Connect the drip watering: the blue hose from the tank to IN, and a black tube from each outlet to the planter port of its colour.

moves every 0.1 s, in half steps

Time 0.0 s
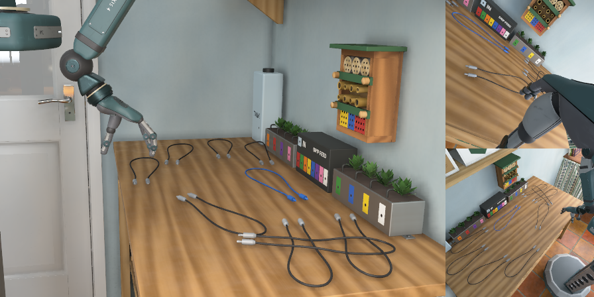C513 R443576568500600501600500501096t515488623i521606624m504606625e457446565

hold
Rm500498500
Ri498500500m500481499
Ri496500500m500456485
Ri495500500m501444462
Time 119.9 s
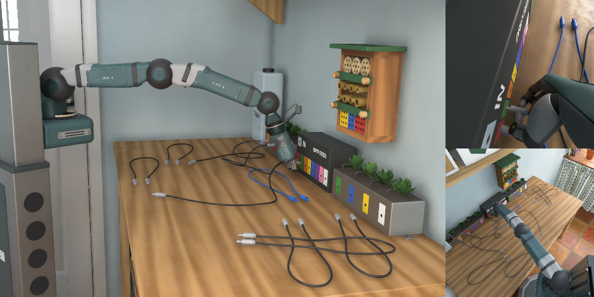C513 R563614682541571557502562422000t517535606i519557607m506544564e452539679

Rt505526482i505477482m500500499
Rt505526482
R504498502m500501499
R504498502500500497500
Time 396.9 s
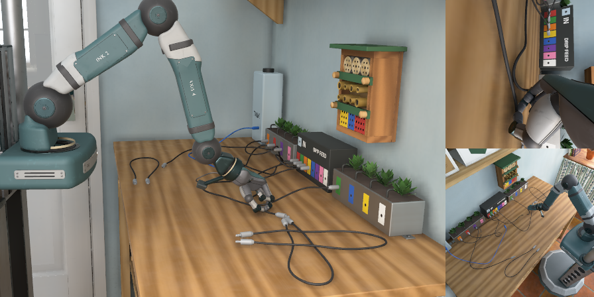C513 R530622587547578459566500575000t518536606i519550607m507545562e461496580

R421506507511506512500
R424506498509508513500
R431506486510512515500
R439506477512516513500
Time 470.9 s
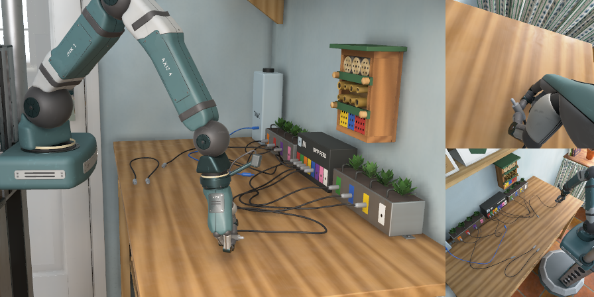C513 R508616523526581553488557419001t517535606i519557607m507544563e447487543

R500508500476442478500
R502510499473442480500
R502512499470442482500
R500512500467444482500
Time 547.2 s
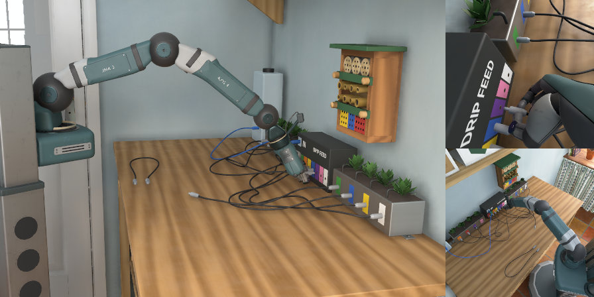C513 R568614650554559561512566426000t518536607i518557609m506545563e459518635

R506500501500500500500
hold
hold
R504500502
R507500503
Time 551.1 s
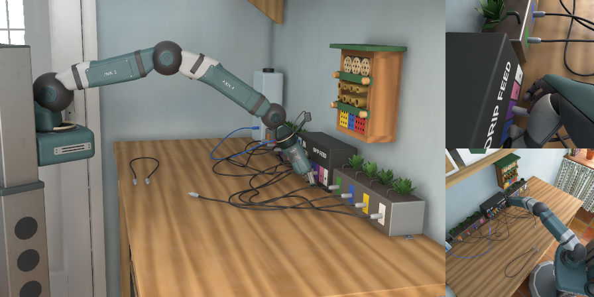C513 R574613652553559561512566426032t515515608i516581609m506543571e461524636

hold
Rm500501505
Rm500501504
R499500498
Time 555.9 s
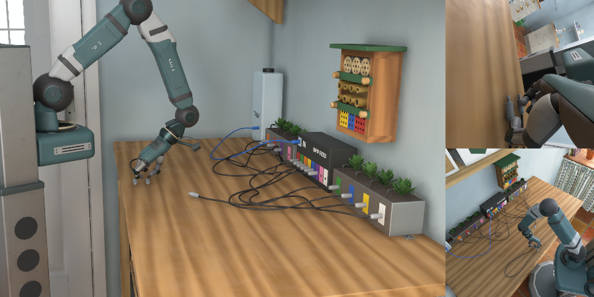C513 R441618652470591528431500427014t517527606i517567608m506543574e437489648

R506534495502502499500
R500520500
hold
R500502500500500500500
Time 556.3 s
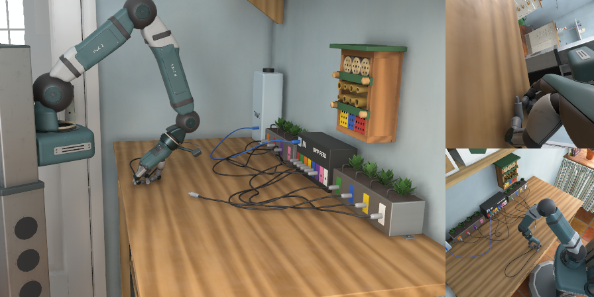C513 R442622651471591529431500428014t517527606i517567607m506543574e440492649

hold
Rt500505500i500496501
hold
hold
Ri501495500
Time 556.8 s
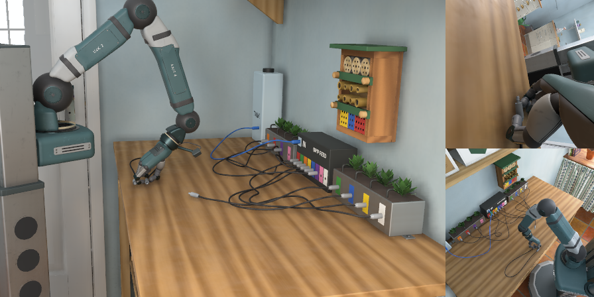C513 R442622651470591528431500428008t517531606i518565607m506543574e440492649

hold
Rt500501500i500495500
Rt500502500i500496501
Rt501498500i500501501
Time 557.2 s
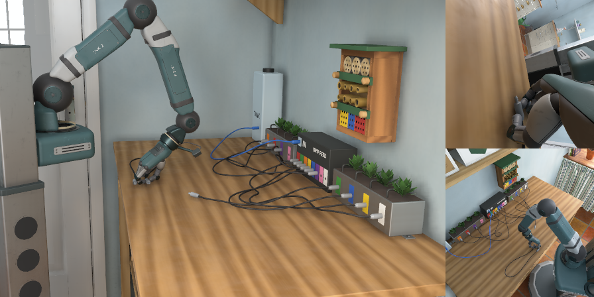C513 R442622651470591528431500428005t517532606i518561607m506543574e440492649

Rt501502499i500498499m500500499
Rt501506497i501495497m500500497
R501502502502498499500t501511496i502490496
R503496500511492495500t501509496m500500497
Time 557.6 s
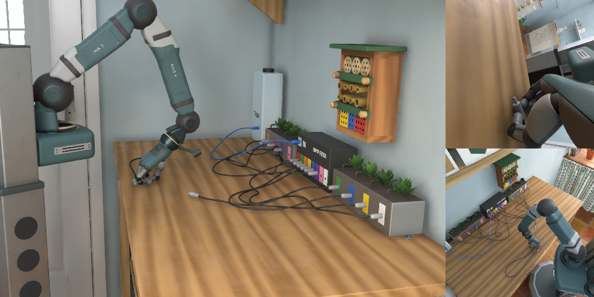C513 R442623651471591529431500428002t518534605i519558606m506543572e440492649

R506490501523482488500t501507497i501493498m500500497
R510484503533472481500i501495498m500500497
R516482506537464476500t501503498i500498499m500500497
R525482511537458473500m500500497
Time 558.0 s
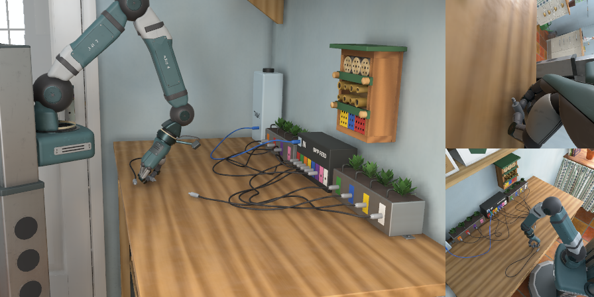C513 R444620653475587542447524419001t518534606i519558606m506543569e434485645

R535482514536454472500m500500497
R539484516532450469500t500502499m500500497
R542488517529448469500t500504499i500496499m500500497
R542492517525448470500i501495499
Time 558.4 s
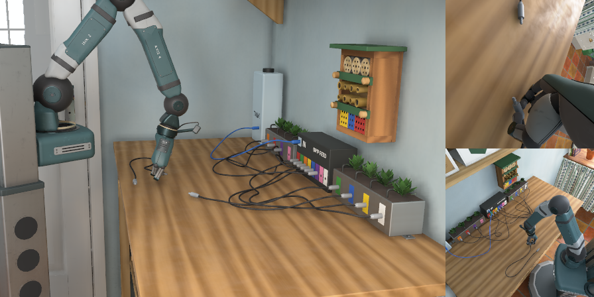C513 R452616656475580554485552416002t518534606i518558607m506543565e427479642

R543494516521448468500t500506497i501494498m500501498
R542496517518446467500t501505498i501496499
R542498517514446465500t501506497i501495498
R543502518512444465500t501507496i501494497m500501499
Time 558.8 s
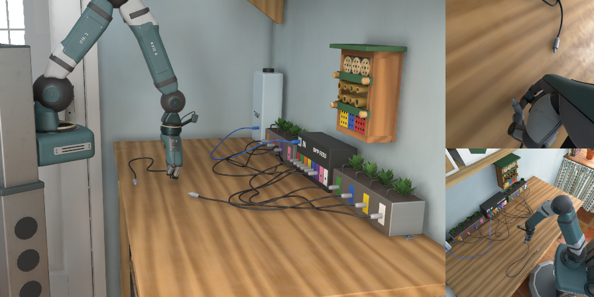C513 R461616660472579554530561426002t518534606i519557607m506544563e425478641

R543504518507444465500t501508496i501493497
R540506518503446463500t501510495i501492496
R540508518502446462500
R537512518498446462500
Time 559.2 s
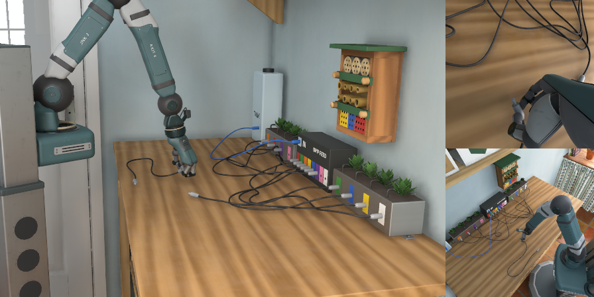C513 R469617663473584547565552445002t518534606i519557607m506545562e426478642

R537514518495446462500t501512494i502491495
R533514515491448460500
R527514513490450458500
R516516508488454462500
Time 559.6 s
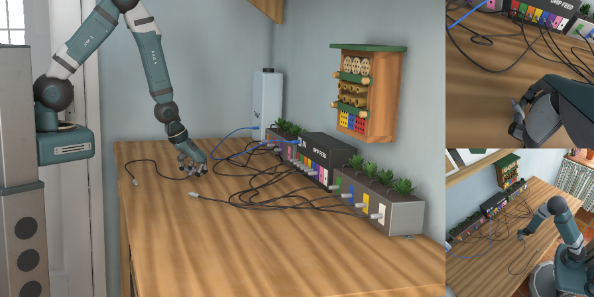C513 R477620666484593532595524479002t518535606i519557607m506545562e430482644

R506518505487460465500
R502516503488468469500t501509495i501492496
R500512503491476477500t501508496i501493497
R501508502493488487500i501492496
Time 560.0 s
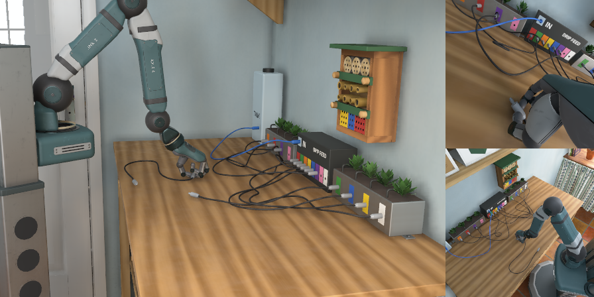C513 R479623666497598522600503500001t518535605i519557607m506545562e434485646

R501506502498496497500t500510496i501491496
Rt500510496i501490495
hold
R498506501503502500500t500509497i502491496
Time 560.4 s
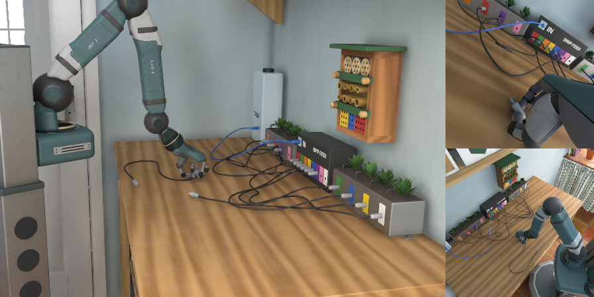C513 R479623666500598520600500504001t519535605i519557607m506545562e434486646

R498506501510512500500t500507498i501493497
R498506501520524498500t500506499i501494498
R498508501533534494500t500505499i501495498
R497508500542542490500t500504499i501496498
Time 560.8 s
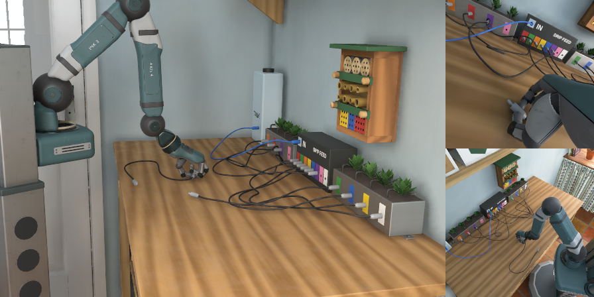C513 R479623666504596529600498493002t519535606i518557608m506545562e437488646

R497506500549542487500
R497506500552540483500t499503499m500500501
R500506500550534481500
R500506500548528478500i500496498
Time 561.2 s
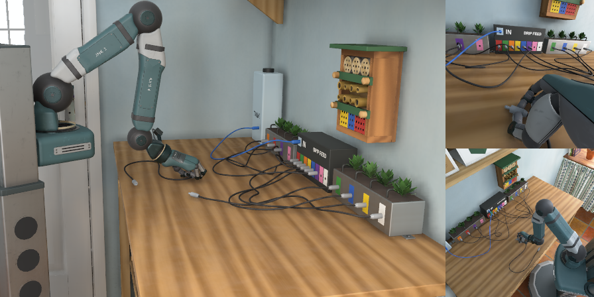C513 R479623667528577557592494462002t518535606i519558608m506545563e445498648

R499506498540522481500t499502500m500499501
R499506498531516485500m500499502
R500506500519508492500i501497499
Rt500503499
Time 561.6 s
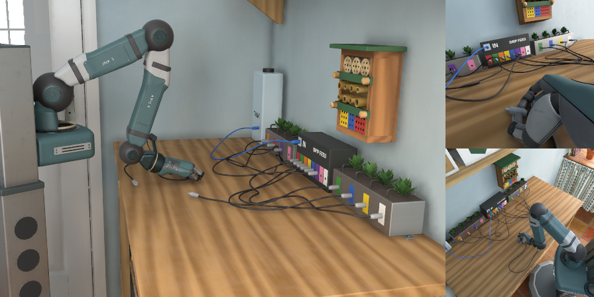C513 R480622668543559568587494451001t518535606i518558608m506544564e452510650

hold
R501504502503502500500i500497499
hold
hold
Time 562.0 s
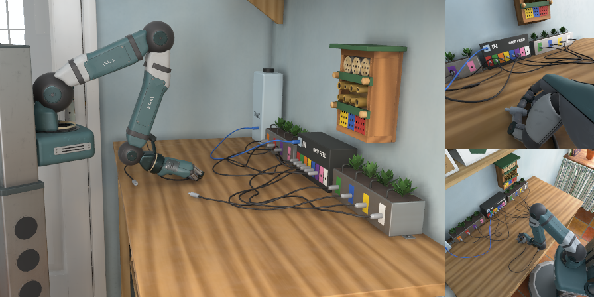C513 R480622668543558569587494450002t518535606i518558608m506544564e453510650

hold
Rt501509496i502491495m500500503
Rt502518490i504483489
Rt503526483i506476482m500500501
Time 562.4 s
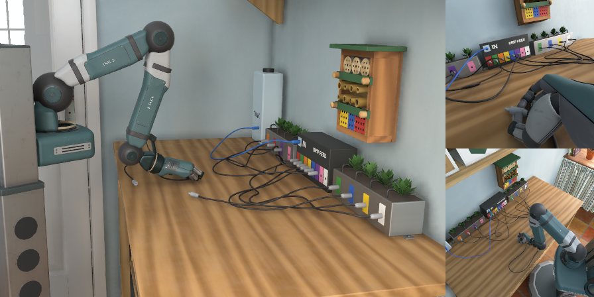C513 R480622668544558569587494450000t518535606i519558608m507544566e453510650

Rt503526482m500501499
R503502500i506476481m500501498
R511482505502500503500m500501498
R523460511505502506500
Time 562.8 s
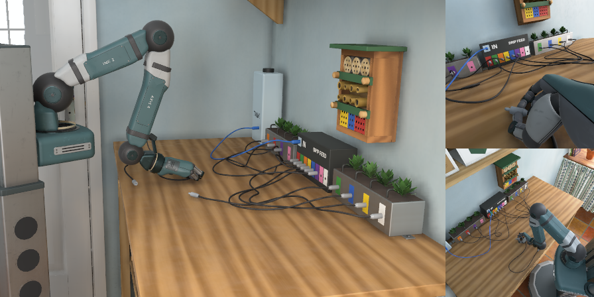C513 R480621668543558569586495450000t518536606i518558608m507545564e452508650

R537442520512506513500t503523484i505478483m500500498
R548436529521510522500t502519488i504481487m500501497
R556432536523512528500t502516491i504484490
R560432538525514531500t502517490i504483489m500500499
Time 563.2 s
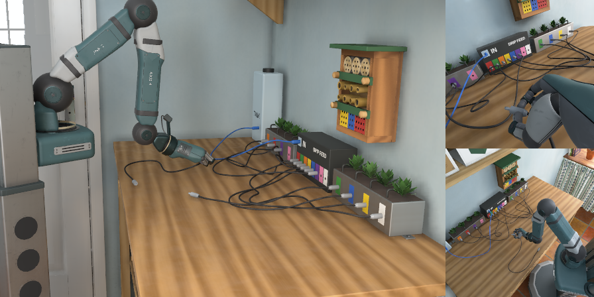C513 R488610673540556573584510446001t518536606i519558608m507546562e438490648

R565432539523518532500t502519488i504481487
R573438544523518532500t503522486i505479485m500499501
R581450548522520534500t503524484i505477483
R588464555522522534500t504526481i506475480m500500501
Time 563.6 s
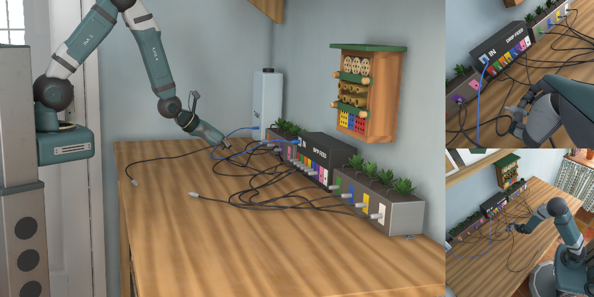C513 R504595683537551577569541440000t518536606i518558608m507545562e427480646

R595482557518522532500
R597496556517522530500
R597500556514522529500
R595500557513522528500
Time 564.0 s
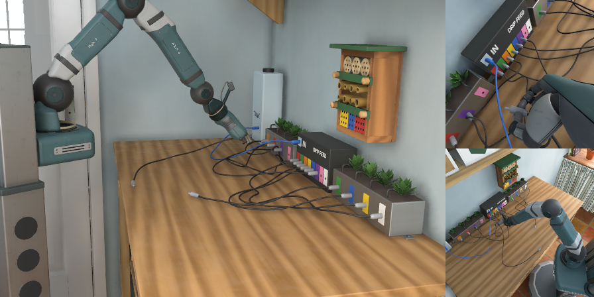C513 R524593696539550578547562437000t518536606i518558608m507545562e433486651

R596500559513524528500
R595504557511526526500
R585514550509524523500
R571528540507520517500
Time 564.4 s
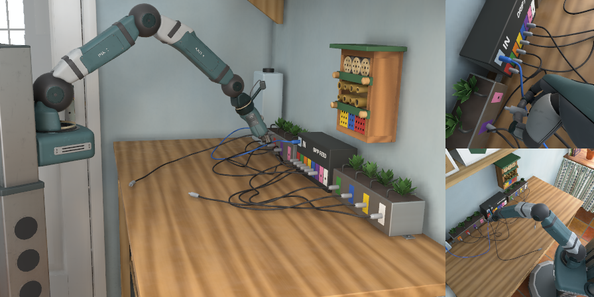C513 R542594706542551575525573436000t518536606i518558608m507545562e444500658

R547542525504512509500
R524552510
R510556503
R506556501500500500500t503524484i505477483
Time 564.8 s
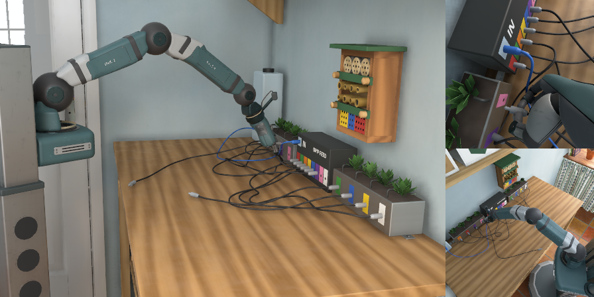C513 R550605711544552573516575436000t518536606i518558608m507545562e450512661

R506554501t503520487i505480486m500501498
R504548499t502516490i504483489
R503528500t502513492i503486491m500500499
R501510502i503486492m500499501
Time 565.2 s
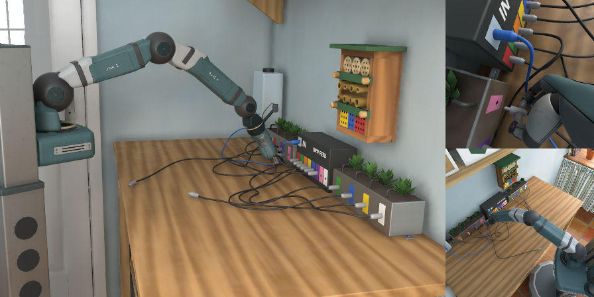C513 R551614711544553573516575436001t518536606i518558609m507546561e452518662

Rt502515492i503485491
Rt502514493i503486492
R500500500502502499500m500500501
R503498500506508501500
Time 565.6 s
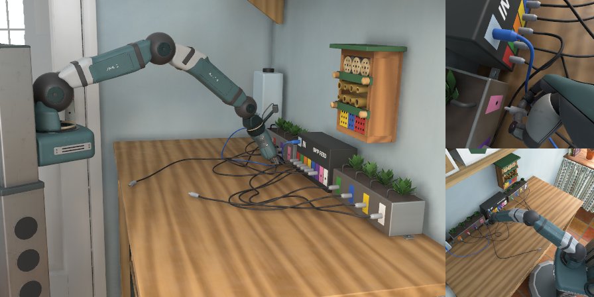C513 R551614711544552573516575436000t518536607i518557609m507545562e452518662

R508498501507514503500
R511498502505512504500
R512500503
R510500503
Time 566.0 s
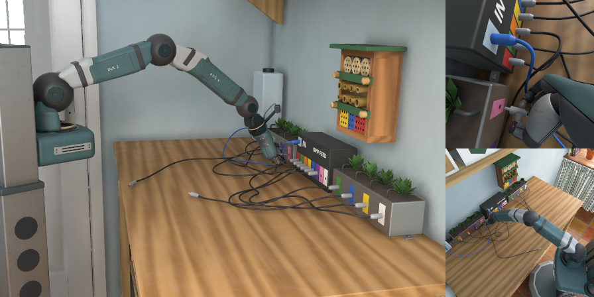C513 R553613711548551571510578438000t518536607i518557609m507545562e453520662

R507500503
R504500502
hold
hold
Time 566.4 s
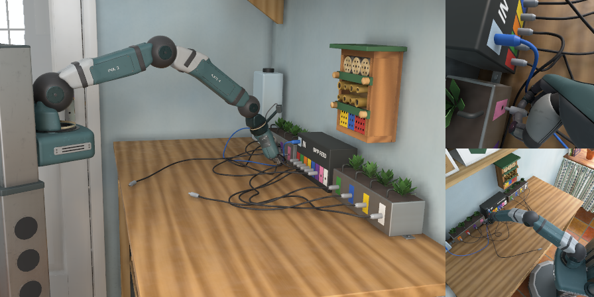C513 R555613711548551571510578438000t518536607i518557609m507545562e453521662

hold
hold
hold
R500502503
R498502504
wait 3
R504498502
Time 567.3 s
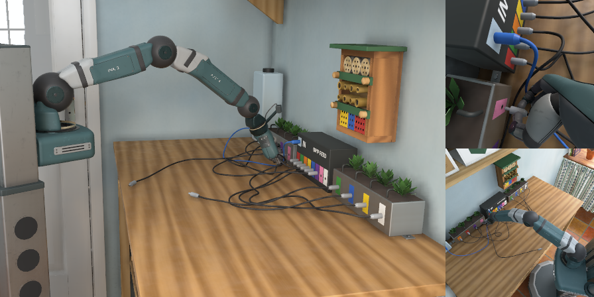C513 R554613711548551571510578438000t518536607i518557609m507545562e453521662

R508498501499498498500
R510498500
R508500501
R508498504
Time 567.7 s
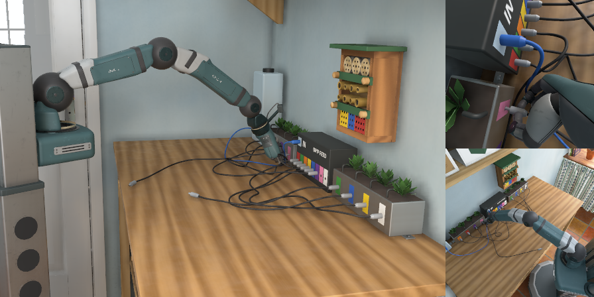C513 R556613711548551572511578438000t518536607i518557609m507545562e454522662

R508498504
Rt502516490i503483489
Rt503519488i504481487
Rt503521486i504479485
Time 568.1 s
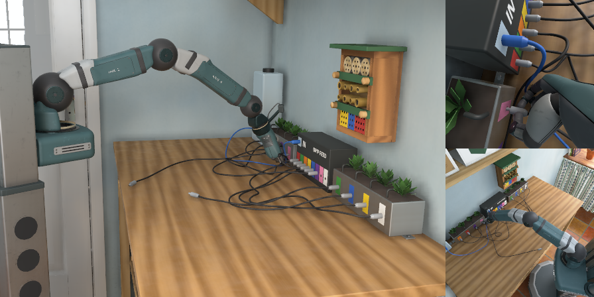C513 R557613711548551571511577438000t517536606i519558609m507545562e454523662

Rt504524484i505477483
Rt505526481i506474480
R507496507t505527480i506474479
R514494509
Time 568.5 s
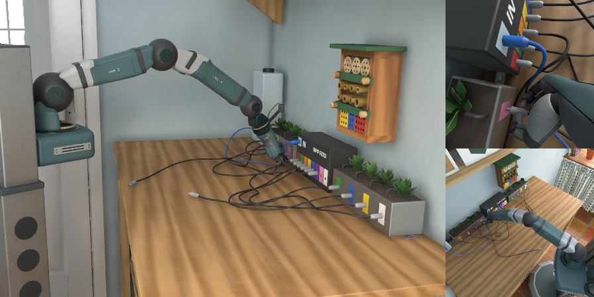C513 R557613711548551571511577438000t517536606i518558609m507545562e454523662

R519492513
R523492515
R526490516
R527492513
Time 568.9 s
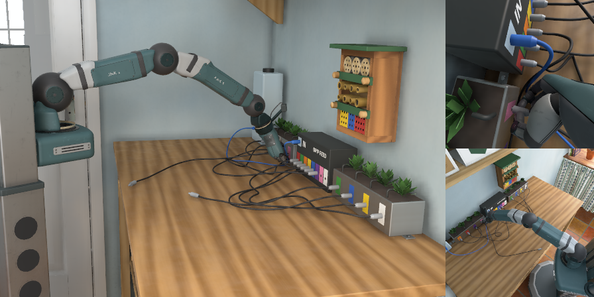C513 R559613712548551571510577437000t516538605i518559609m507545562e455527663

R520490510t506524482
R517490510
hold
hold
R510494507
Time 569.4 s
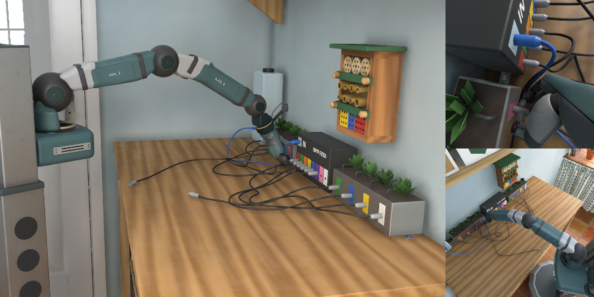C513 R560613713548552571509577437000t515538605i518559609m507545562e455528663

R505496506
R500498503
R497498502
R497498502
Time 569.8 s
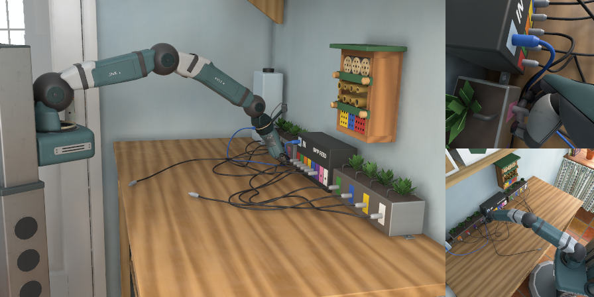C513 R559613712548551571510578438000t516538606i518559609m507545562e455526662

hold
Rt505524483i506474480
Rt505524482
Rt505525482i506473479
R498498501t504516491i504482487m500499503
Rt500496500i500502497m500498507
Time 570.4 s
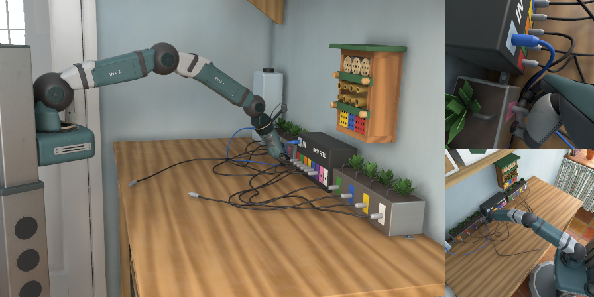C513 R559613712548551571511578438000t517538606i518559609m507545564e455526662

Rt499481503i497518500m500500508
Rt498476502i497522500m500500509
Rt498480502i497522500
Rt500490500i498515499
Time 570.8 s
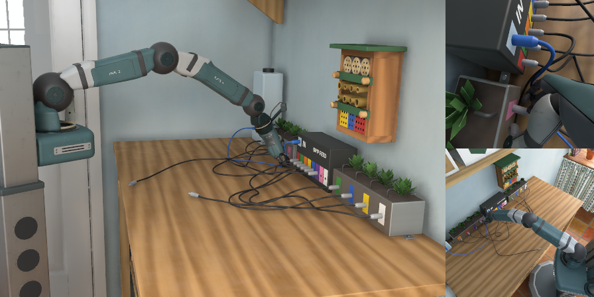C513 R559612713548551572511578438029t515517608i516578609m507544572e455526663

Ri499509499m499500503
hold
Ri499503500
Ri500501500m500500502
Ri500499501
R497504500i500498501
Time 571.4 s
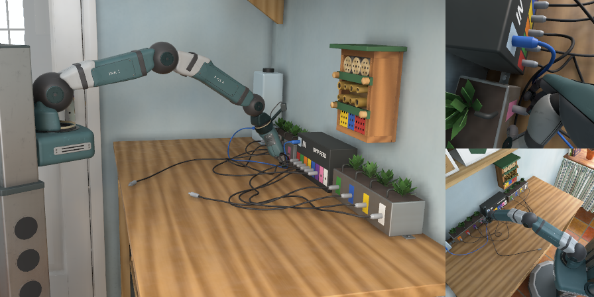C513 R559612712548551572511577438035t516514608i515584608m506543574e455526662

R488494487500502500500i500498501
R475482476i500498501
R460468475i500498500
R447462481i500497500m500500499
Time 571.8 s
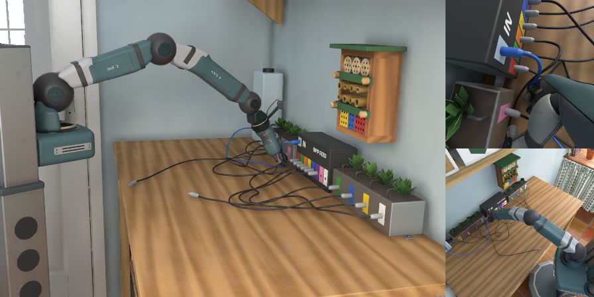C513 R556610709549551571511577438034t516514608i515582609m506543576e452517660

R442460485
R442460488
R450466489
R460474492498498501500
